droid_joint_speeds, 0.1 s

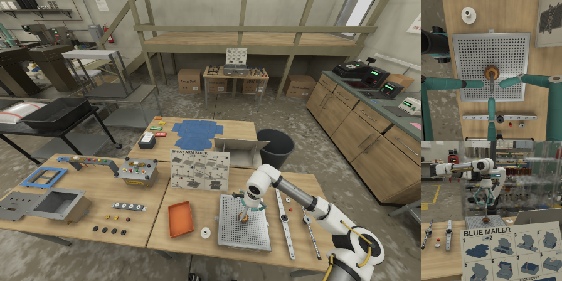R joints 110 47 -88 105 -79 99 -91, 489 -149 169, 0 0 -100, 87 -50 0, 37, tips 0 -25 167, 21 12 168, -22 12 168. Torso joints 252. Base. Camera 171 4 981, 72 9 -68, 13 -99 0

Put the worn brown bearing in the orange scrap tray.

[-0.23, 0.06, -0.08, 0.10, -0.22, -0.20, 0.01, 0.83, 0.000, 0.034, -0.023, -0.039, -0.015, -0.009, 0.029, -0.021, -0.010, 0.000, 0.000, 0.000, 0.00]
